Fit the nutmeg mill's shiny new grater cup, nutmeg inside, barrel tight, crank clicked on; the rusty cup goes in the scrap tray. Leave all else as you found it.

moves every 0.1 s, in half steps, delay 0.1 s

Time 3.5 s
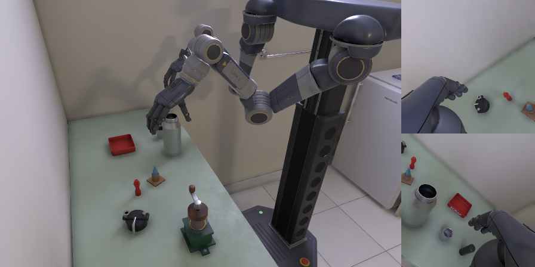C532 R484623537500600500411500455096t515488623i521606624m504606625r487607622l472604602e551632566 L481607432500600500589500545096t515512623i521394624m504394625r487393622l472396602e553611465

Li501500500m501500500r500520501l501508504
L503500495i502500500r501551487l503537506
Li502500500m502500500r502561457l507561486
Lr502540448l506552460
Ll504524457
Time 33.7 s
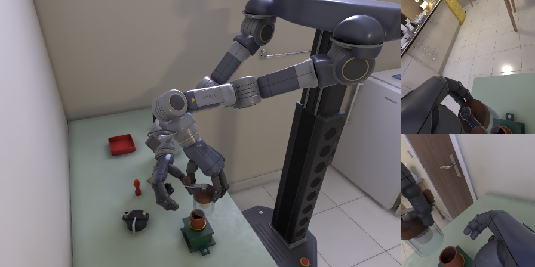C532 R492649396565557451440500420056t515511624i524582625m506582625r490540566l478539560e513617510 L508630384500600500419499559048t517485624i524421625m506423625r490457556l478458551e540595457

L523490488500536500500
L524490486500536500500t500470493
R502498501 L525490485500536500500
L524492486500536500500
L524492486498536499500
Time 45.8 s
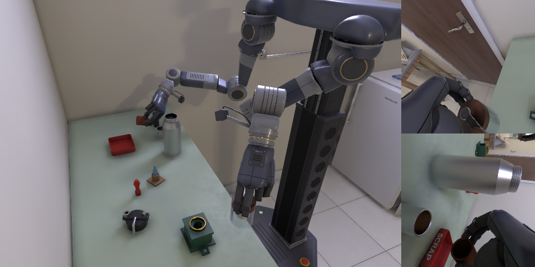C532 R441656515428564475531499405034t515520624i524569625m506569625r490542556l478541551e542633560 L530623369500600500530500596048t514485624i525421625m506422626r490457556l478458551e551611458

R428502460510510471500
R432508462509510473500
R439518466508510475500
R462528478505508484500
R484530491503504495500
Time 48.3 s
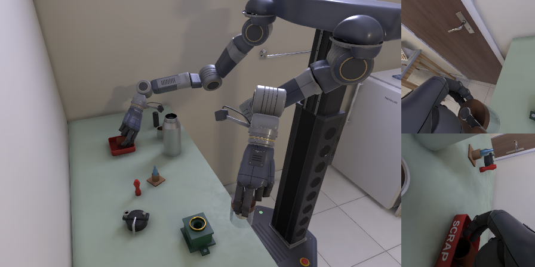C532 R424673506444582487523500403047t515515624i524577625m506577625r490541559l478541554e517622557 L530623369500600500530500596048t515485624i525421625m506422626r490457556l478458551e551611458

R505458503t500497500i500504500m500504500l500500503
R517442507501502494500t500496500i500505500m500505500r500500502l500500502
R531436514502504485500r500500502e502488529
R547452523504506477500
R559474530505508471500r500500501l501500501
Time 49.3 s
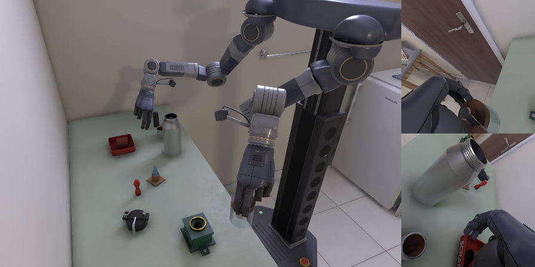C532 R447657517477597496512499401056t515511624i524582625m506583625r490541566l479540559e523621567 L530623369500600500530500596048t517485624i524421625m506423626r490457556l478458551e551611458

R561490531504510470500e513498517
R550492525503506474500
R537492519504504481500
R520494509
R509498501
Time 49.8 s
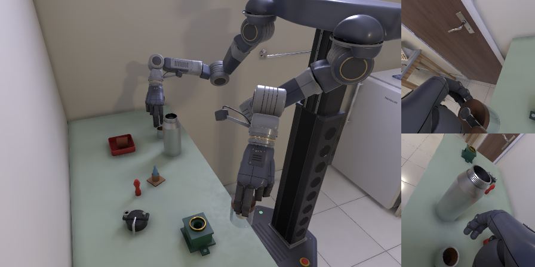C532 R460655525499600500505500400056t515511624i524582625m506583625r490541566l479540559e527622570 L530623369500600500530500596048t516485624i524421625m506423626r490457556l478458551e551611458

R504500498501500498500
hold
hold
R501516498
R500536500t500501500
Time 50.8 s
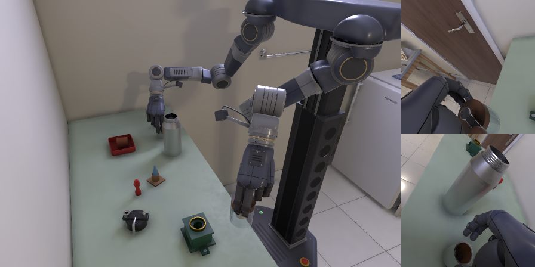C532 R460668524500600500505500400047t515517624i524578625m506579625r490541566l479540559e529624568 L530623369500600500530500596048t516485624i524421625m506423626r490457556l478458551e551611458

Rt500503500i500495500m500495500
Rt500503500i500495500m500495500
Rt500504500i500495500m500495500
Rt500504500i500495500m500495500
Rt500501500i500499500m501500500
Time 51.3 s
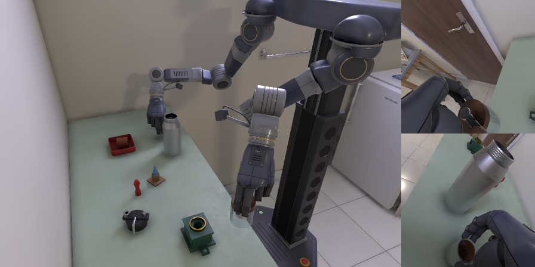C532 R460670524500600500505500400036t515520625i524570626m506571625r490541566l479540559e529625567 L530623369500600500530500596048t516485624i524421625m506423626r490457556l478458551e551611458

Rt500507499i499497499m500498499r500500499
Rt501514497i499495499m500495498r500500497l500500497
Rt501518496i499492498m499492497
Rr500500497 Lt501470493
R503494499t501517496i499490498m500491497r500500497l501501498
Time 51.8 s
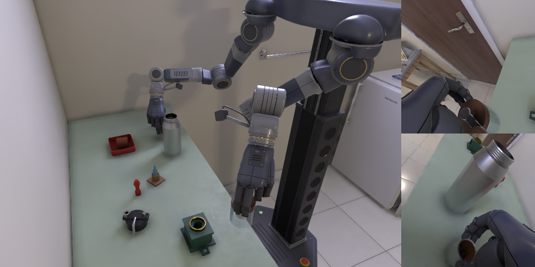C532 R460670524500600500505500400033t515522624i524570625m506571625r490540563l479540556e529625567 L530623369500600500530500596048t515485624i524421625m506423626r490457556l478458551e551611458

R504474498i499491498m500491498l501501498
R502450497r500500497l500501498
R506424490l500500498e484484516
R509406480r500501497l500500498
R512400472
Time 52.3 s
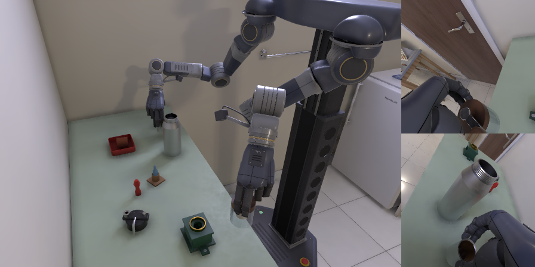C532 R461655522500600500505500400033t515522624i524570625m506571625r491541558l479541553e527622570 L530623369500600500530500596048t515485624i524421625m506423626r490457556l478458551e551611458

R513400466l500501498
R514400464r499501499
R514400464
R514402464e454462503
R514402464r500501499e452456502
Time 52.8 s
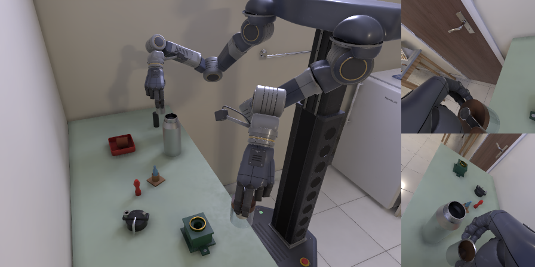C532 R463630514500600500505500400033t515522624i524570625m506571625r490542557l478542551e519617570 L530623369500600500530500596048t515485624i524421625m506423626r490457556l478458551e551611458

R515402462e449454496
R516404456e449444500
R521416445e450438499
R524430431e453448482
R529450418e457466463
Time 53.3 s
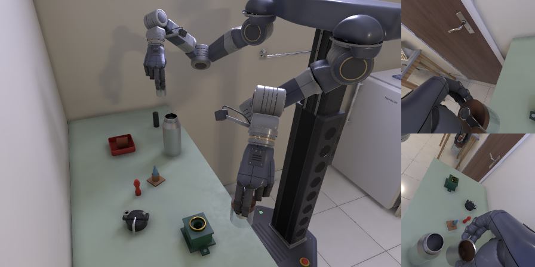C532 R468604499500600500505500400033t515522624i524570625m506571625r490543556l478542551e503600569 L530623369500600500530500596048t515485624i524421625m506423626r490457556l478458551e551611458

R534468406e461478452
R534486402e467484446
R533494399e471488442
R535498400e475488439
R534498402e476486438
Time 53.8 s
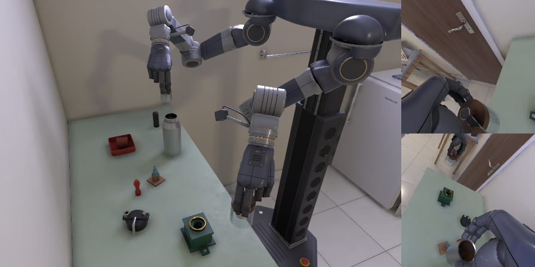C532 R476599472500600500505500400033t515522624i524570625m506571625r490543556l478542551e494595554 L530623369500600500530500596048t515485624i524421625m506423626r490457556l478458551e551611458

R534500402e479486432
R534500402e485492422
R535498400
R535498400
R536498403
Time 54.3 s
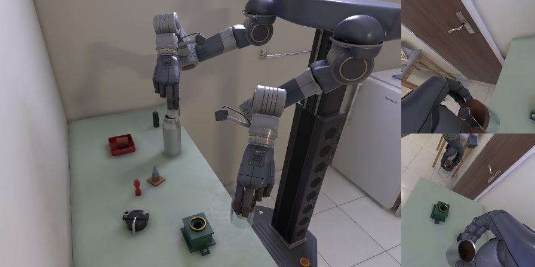C532 R484600447500600501505501400033t515522624i524570625m506571625r490543556l478542551e490592537 L530623369500600500530500596048t515485624i524421625m506423626r490457556l478458551e551611458

R536498403
R534500402
R533504404e510476423
R533520408e517486431
R530536413e523496437
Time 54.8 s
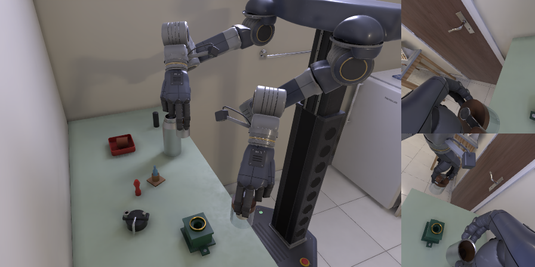C532 R493602416500600501505501400033t515522624i524570625m506571625r490543556l478542551e491585511 L530623369500600500530500596048t515485624i524421625m506423626r490457556l478458551e551611458

R525556425e526510448
R522574439e528522456
R518588450e529532470
R514594460e527534477
R514596464e529534478
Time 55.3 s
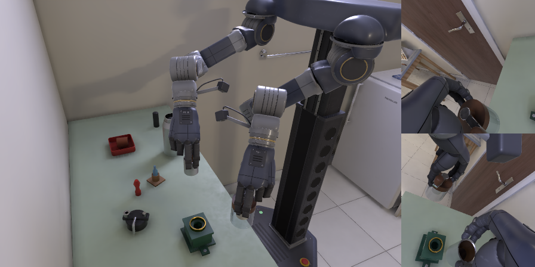C532 R499622399500600501505501400033t515522624i524570625m506571625r490543556l478542551e499590500 L530623369500600500530500596048t515485624i524421625m506423626r490457556l478458551e551611458

R514596464e531530474
R514592464
R513586466
R511568474 Lt503470493
R507546483
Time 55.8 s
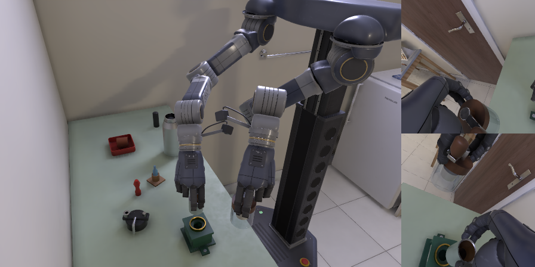C532 R502645389500600501505501400033t515522624i524570625m506571625r490543556l478542551e506596493 L530623369500600500530500596048t515485624i524421625m506423626r490457556l478458551e551611458

R503522495
hold
hold
R501498503
hold
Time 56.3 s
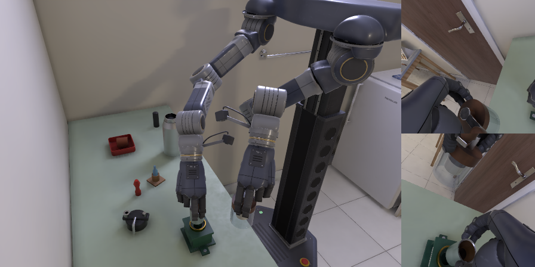C532 R502650388500600500505500400033t515522624i524570625m506571625r490543556l478542551e509597491 L530623369500600500530500596048t515485624i524421625m506423626r490457556l478458551e551611458

hold
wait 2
R501496505
hold
R501498505
hold
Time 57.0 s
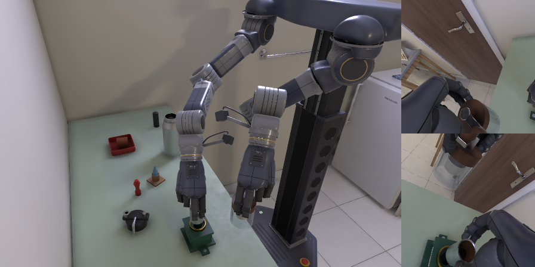C532 R502649388500600500505500400033t515522624i524570625m506571625r490543556l478542551e509597491 L530623369500600500530500596048t515485624i524421625m506423626r490457556l478458551e551611458

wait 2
R502500504
R504504505497500501500
R503508506
R503508506497500501500
R504508505496500502500
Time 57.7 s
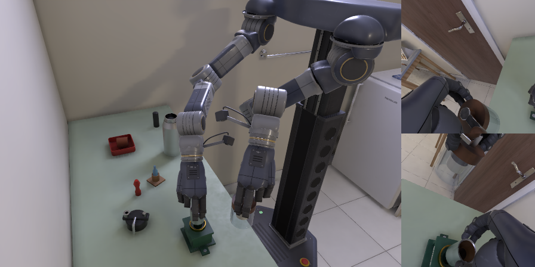C532 R502651388499600499505499400033t515522624i524570625m506571625r490543556l478542551e509599492 L530623369500600500530500596048t515485624i524421625m506423626r490457556l478458551e551611458

R502508504
R502510504
R502510504
R502510504
R502508501
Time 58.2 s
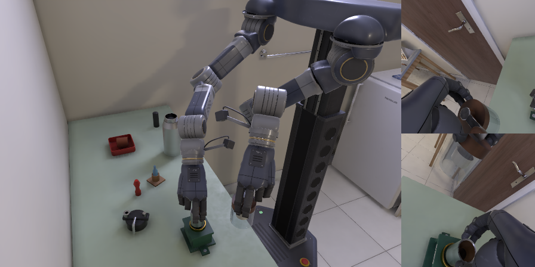C532 R503654389498600498505498400033t515522624i524570625m506571625r490543556l478542551e510601493 L530623369500600500530500596048t515485624i524421625m506423626r490457556l478458551e551611458

R502508501
R502508504
R502510504
R501508503
hold
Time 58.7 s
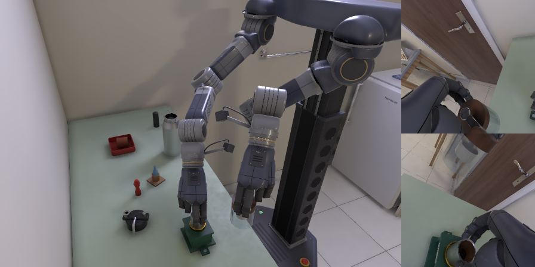C532 R503657388498600498505498400033t515522624i524570625m506571625r490543556l478542551e511602492 L530623369500600500530500596048t515485624i524421625m506423626r490457556l478458551e551611458

hold
Rt501510498i499495499m500494498 L491502508501484498500
Rt500502500i500499500m500499500 L482504515501468498500
Rt500499500i500501500m500501500 L477504519500464500500
R501496505t500498500i500503500m500503500 L477506519499464502500
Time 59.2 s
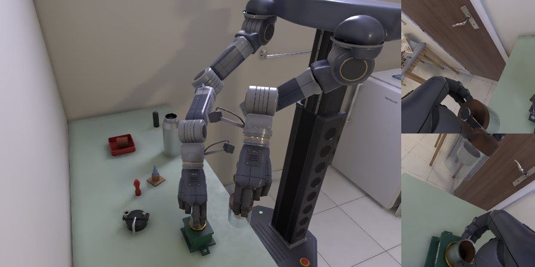C532 R503657388498600498505498400034t515521624i524570625m506571625r490543556l478542551e511602492 L528624370500600501518499598048t515485624i524421625m506423626r490457556l478458551e551611460

R501478505t500497500i500504500m500504500 L480506518500462500500
R498456508t500494500i500507500m500507500r500499501l500499501e481482505 L480504518500462500500
R481446524t500493500i500508500m500508500r500497503l501498503 L477504519500462500500
R463450548r500498506l500498505 L477506519500464500500
R449468568501500498500i500503500r500499504l500499503 L479506520500464500500
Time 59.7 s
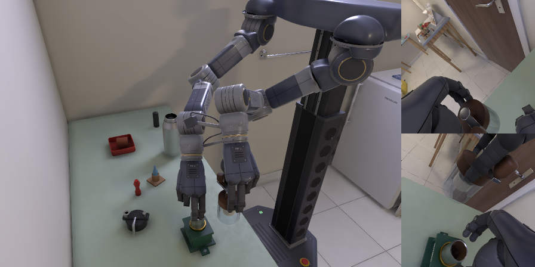C532 R500648392498600497505498400051t515514624i524579625m506580626r490540558l479540553e505600498 L521626375500600501479499598048t515485624i524421625m506423626r490457556l478458551e550608464

R441484577r500500503l500500502 L479506520500462500500
R438490579503500499500r500500502l501500502 L478504517500462500500
R438490579503500499500r500500502e477506559 L478504517500462500500
R439492578r500500502l500500502e480504558 L480506518500462500500
R439492578501500498500r500500502l500500502e483504553 L481506517500464500500
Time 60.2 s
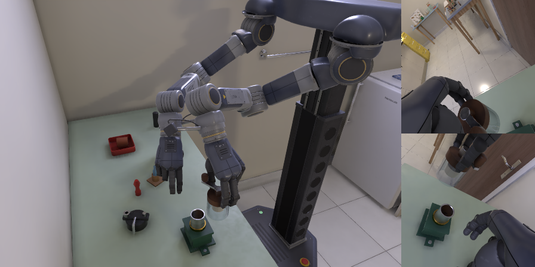C532 R485645411499600499505499400054t515512624i524581625m506582626r490540563l479539557e499603512 L515628380500600500449500586048t515485624i524421625m506423626r490457556l478458551e546604462

R440492576r500500502e488502549 L481506517500464500500
R444492572503500499500l500500501e490500541 L478506517500462500500
R456494555r500500501e493498528 L478506517500462500500
R471496538e494496518 L481506517501462503500
R486498520l501500501 L482508515501464503500
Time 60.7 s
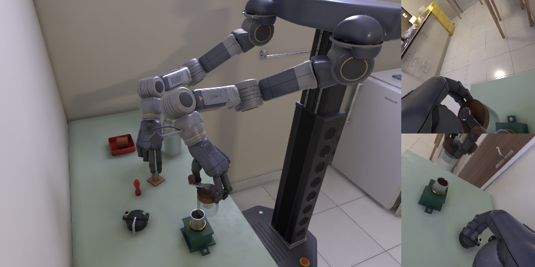C532 R469643430500600500505500400054t515512624i524581625m506582626r490540566l478539559e496604526 L509630385501600500422501563048t515485624i524421625m506423626r490457556l478458551e541596457

L482514515500464500500e478460471
L482524515500464500500e478460466
L482534515502468501500e485472461
L489542510502480501500e495492469
L500542504e501506482
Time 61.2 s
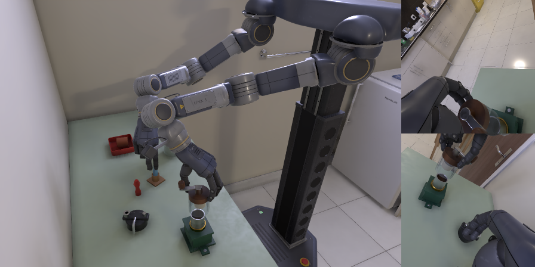C532 R467643433500600500505500400054t515512624i524581625m506582626r490540566l479539560e496604527 L503636389501600501406500533048t515485624i524421625m506423626r490457556l478458551e536588450

L503524502
L503506502499500502500
hold
hold
hold
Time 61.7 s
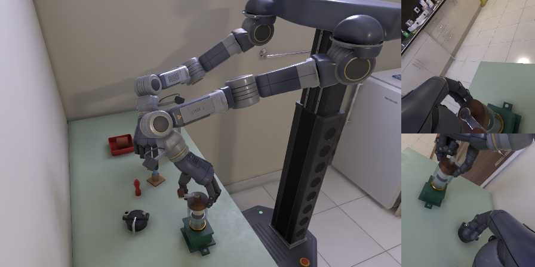C532 R467643433500600500505500400054t515512624i524581625m506582626r490540566l479539560e496603527 L502642390500600500405500530048t515485624i524421625m506423626r490457556l478458551e536589448

L503498499
R503498499 L504496498
R504498498 L504496498
hold
hold
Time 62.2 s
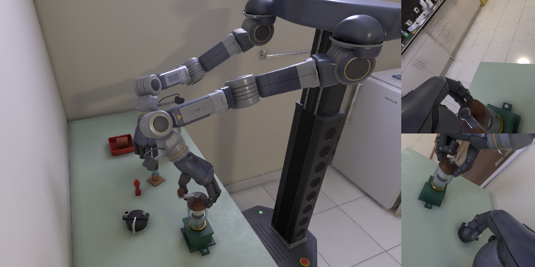C532 R467643432500600500505500400054t515512624i524581625m506582626r490540566l479539560e496603527 L502642389500600501405500530048t515485624i524421625m506423626r490457556l478458551e536589448

hold
L503500499
L504504500
L504508500
L504510500
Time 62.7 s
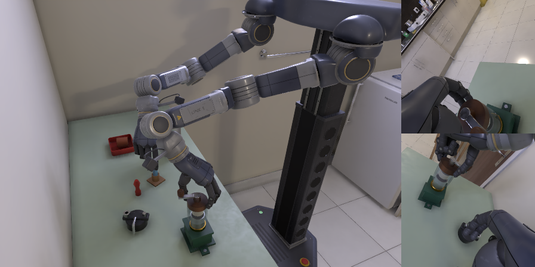C532 R467643432500600500505500400054t515512624i524581625m506582626r490540566l479539560e496603527 L502643389500600501405500530048t515485624i524421625m506423626r490457556l478458551e536589448

L504510500
L504510500
L504508500
L504508500
L502510501
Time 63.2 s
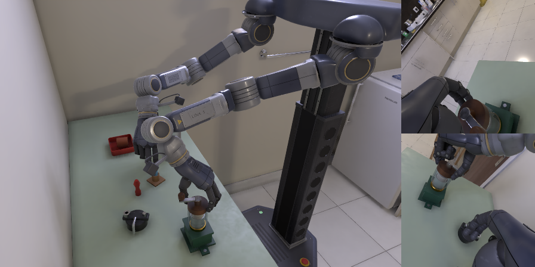C532 R467643432500600500505500400054t515512624i524581625m506582626r490540566l479539560e496603527 L502646389500600501405500530048t515485624i524421625m506423626r490457556l478458551e537591447

L502510501
L504508500
L504508500
L502508501
L502510501
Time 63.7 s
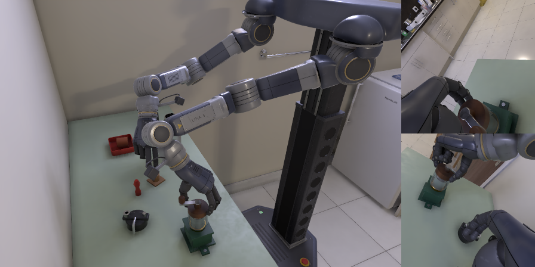C532 R467643432500600500505500400054t515512624i524581625m506582626r490540566l479539560e496603527 L502649389500600501405500530048t515485624i524421625m506423626r490457556l478458551e537592446

L503506502
hold
L503498499
hold
hold
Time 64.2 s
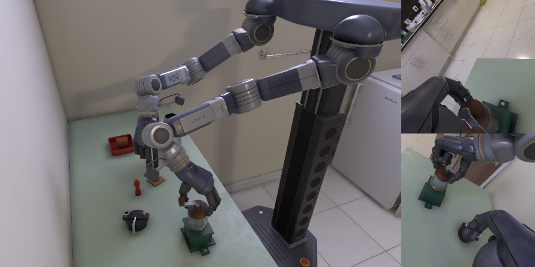C532 R467643432500600500505500400054t515512624i524581625m506582626r490540566l479539560e496603527 L502650389500600501405500530048t515485624i524421625m506423626r490457556l478458551e537592446

hold
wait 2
L503500499500516500500
L502502497500536500500
L501502498499566502500
L501504498499594502500t505470493i499515498m500514496e543556581
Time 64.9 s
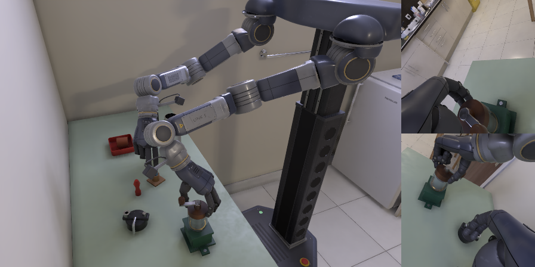C532 R467643433500600500505500400054t515512624i524581625m506582626r490540566l479539560e496603527 L502650389500600501412500547048t514485624i523421625m506422626r490457556l478458551e541597454

L501504498500608500500
L501504498500610500500
L498504499502610501500
L498504499502610501500
L500504500499606502500e552544514
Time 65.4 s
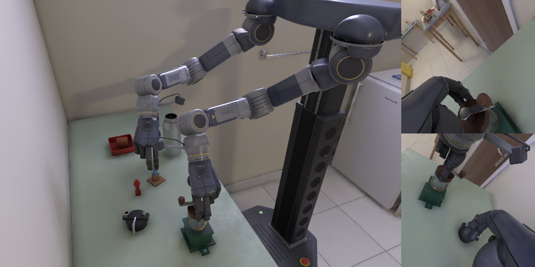C532 R467643433500600500505500400054t515512624i524581625m506582626r490540566l479539560e496603527 L503650388500600501483499598048t516485624i524421625m506423625r490457556l478458551e555611468

L499504502499602502500
L499502502502600501500
L499502502502600501500
L498504503502604501500
L500504504502608501500
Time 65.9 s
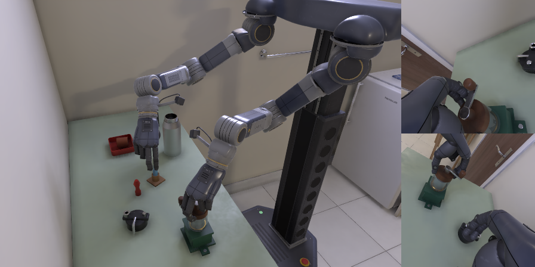C532 R467643432500600500505500400054t515512624i524581625m506582626r490540566l479539560e496603527 L503650388501600500578499563048t516485624i524421625m506423625r490457556l478458551e565623462

L500502504502610501500t502470493e472498421
L500502504502612501500
L501502505502612501500
L501502505502610501500e461468408
L502502504503610499500
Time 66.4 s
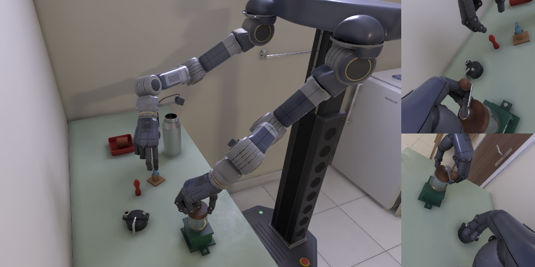C532 R467643432500600500505500400054t515512624i524581625m506582626r490540566l479539560e496603527 L502650388500600499597500475048t515485624i524421625m506423625r490457556l478458551e558621444

L504502505503610499500
L505502503502596501500
L505502503502576501500t502471494m500512497
L505502503501546498500t501486498i499507499m500506499e487472467
L505500503t500501500i500499500m500501500
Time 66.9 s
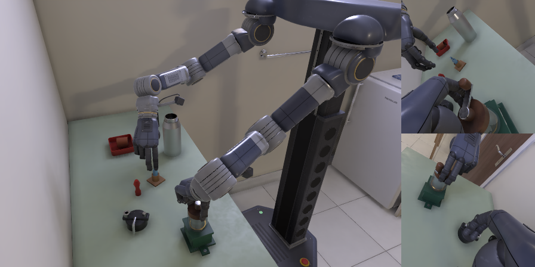C532 R467643432500600500505500400054t515512624i524581625m506582626r490540566l479539560e496603527 L502651388499600500539500408048t515485624i524421625m506423625r490457556l478458551e552611423

L506500501500500500500t500502500i500498500m500499500
L504500500500490500500t501502500i500497500m500497500
L504500500501460498500t501503500i500497500m500496500
L503500502501422498500t500508500i500492500m501492500r500502502l500501502
L502498504498398499500i500494500m501492500r500501503l500501503e517540577
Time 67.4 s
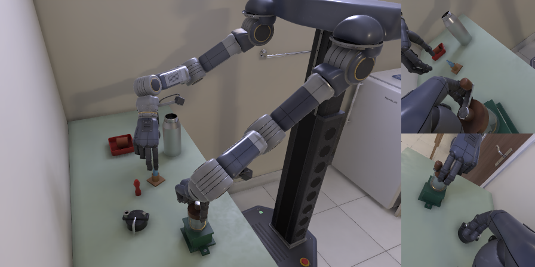C532 R467643432500600500505500400054t515512624i524581625m506582626r490540566l479539560e496603527 L502651388500600501551500414057t515489624i524417625m505418626r490457556l478458551e553614428

L502498504498392499500t500504500m501495500r500502507l501502506
L502498501500392500500l500501504
L502498501500390500500l500500503e535528587
L502500501498390499500t500499500r500500502l500500502
L502500501498392499500r500500502e535510583
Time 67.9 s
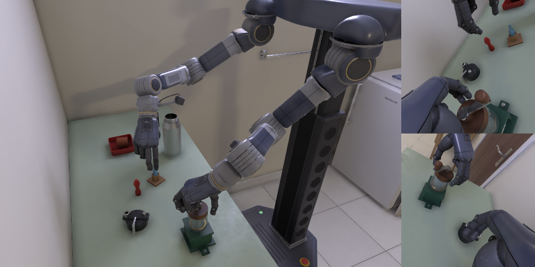C532 R467643432500600500505500400054t515512624i524581625m506582626r490540566l479539560e496603527 L502651388500600501600500500068t515495624i524412625m506412626r490460563l478460557e562623452

L502498501500394500500r500500502
L501498503500394500500r500500502l501500501
L501500503498396499500
L499500502499398497500
L499500502499396497500l500501501
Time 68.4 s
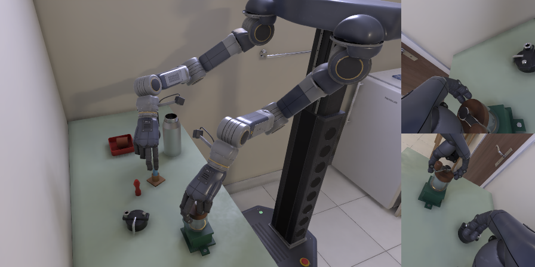C532 R467643432500600500505500400054t515512624i524581625m506582626r490540566l479539560e496603527 L503651388500600501553500585067t515494624i524412625m506412626r490460566l479460559e564619469

L498500503499396497500
L499498502499396497500e436444491
L500496500498392499500
L500496500498390499500
L503496499500390500500
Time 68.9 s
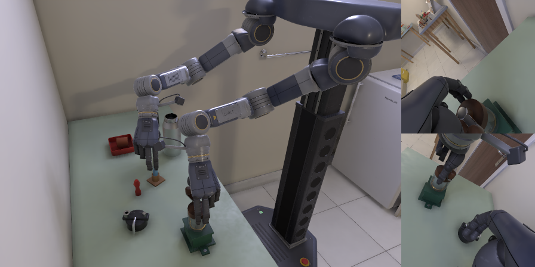C532 R467643432500600500505500400054t515512624i524581625m506582626r490540566l479539560e496603527 L502651389500600501467499594067t515494624i524412625m506412626r490460566l478461560e552608468

L504496498500398500500t500494500i500505500m500505500
L504496498501414498500e452438412
L503498499500436500500t500495500i500505500m500505500
L502498501500464500500t500496500i500505500m500505500
L504498500500484500500t500496500i500505500m500505500
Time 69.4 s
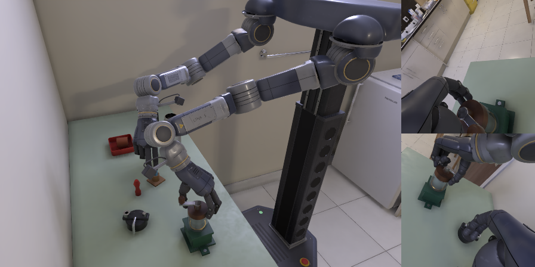C532 R467643432500600500505500400054t515512624i524581625m506582626r490540566l479539560e496603527 L502651388500600500407500536057t515489624i524417625m506417626r490460566l478461560e538593448

Lt500496500i500505500m500505500
Lt500501500i500501500m500501500
Lt500491500i499504500m500504499r500500499l501500499
Lt501480497i499509499m500509497r500500497l501500497
Lt502470494i498514498m499514496
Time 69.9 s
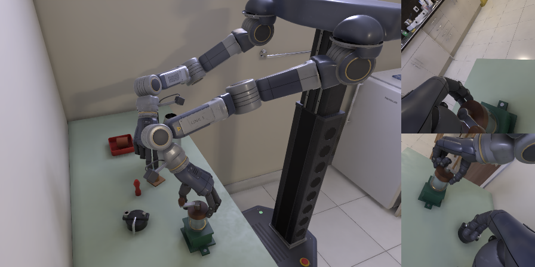C532 R467643432500600500505500400054t515512624i524581625m506582626r490540566l479539560e496603527 L502651388501600500404500530051t515487625i524421625m507421626r490460565l479461559e537592445

Lr500500497l501500497
L502498504t502470493i498516497m499516496r500500497l501499497
Li499516497m500516496r500500497
Lt502471493r500500497l500500498
Lr500500497l500500498
